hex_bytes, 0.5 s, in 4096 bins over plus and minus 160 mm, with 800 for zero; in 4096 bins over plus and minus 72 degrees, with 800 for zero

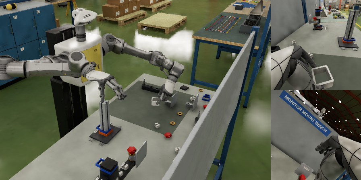R -95 595 972, 36 89 -28, 77 -45 -45, 104, tips 9 -10 133, 25 112 135, 6 113 135, -11 113 131. L 151 850 1359, -50 87 2, 2 -1 100, 29, tips 13 -17 134, 17 -77 135, 7 -48 68, -11 -46 61. Base. Camera 940, 1 50 87, 100 -1 0

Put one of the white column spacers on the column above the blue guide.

800800800800800800000800800800800800800800800800800800800908801621800800800DCD80D7FF801800800800800800800800800800800800800
